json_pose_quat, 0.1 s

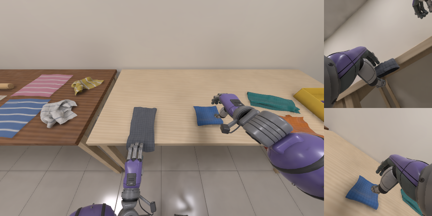R 495 -241 929, 45 1 -90, 90 1 45, 44, tips 15 17 124, 21 76 125, 4 76 125, -12 77 122. L 354 98 790, 89 0 -45, -45 -1 -89, 56, tips 15 -11 125, 21 -82 125, 4 -82 125, -13 -83 121. Base. Head 0 48. Camera 171 0 1292, 67 0 -74, 0 -100 0
{"right": {"position": [0.495, -0.241, 0.929], "rotation": [0.160, 0.686, 0.691, 0.164], "gripper": 0.044, "thumb": [0.015, 0.017, 0.124], "index": [0.021, 0.076, 0.125], "middle": [0.004, 0.076, 0.125], "ring": [-0.012, 0.077, 0.122]}, "left": {"position": [0.354, 0.098, 0.790], "rotation": [0.370, -0.605, 0.600, -0.371], "gripper": 0.056, "thumb": [0.015, -0.011, 0.125], "index": [0.021, -0.082, 0.125], "middle": [0.004, -0.082, 0.125], "ring": [-0.013, -0.083, 0.121]}, "base": [0.000, 0.000, 0.000], "head": [0.002, 0.837]}

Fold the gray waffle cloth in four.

{"right": {"position": [0.495, -0.241, 0.928], "middle": [0.004, 0.077, 0.125]}, "left": {"position": [0.376, 0.098, 0.785], "rotation": [0.379, -0.602, 0.594, -0.377], "gripper": 0.052, "thumb": [0.015, -0.015, 0.125], "index": [0.021, -0.079, 0.125], "middle": [0.004, -0.080, 0.125]}}
